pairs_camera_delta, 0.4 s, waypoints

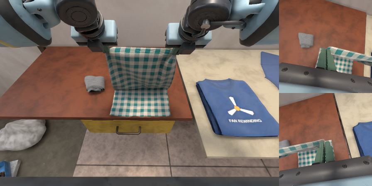R 130 -148 436, 0 8 100, 100 0 0, 4. L -119 -153 432, 0 9 100, 100 0 0, 1. Base. Head 0 50. Camera 1342, 0 -64 -77

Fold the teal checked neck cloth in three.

R: position x=+0 y=+81 z=+6 rotation rx=-4.4 ry=+0.6 rz=+0.2 grip=+2 | L: position x=-2 y=+79 z=+5 rotation rx=-4.1 ry=-0.1 rz=+0.2 grip=-1 | base forward=+0 left=+0 turn_left=+0.0
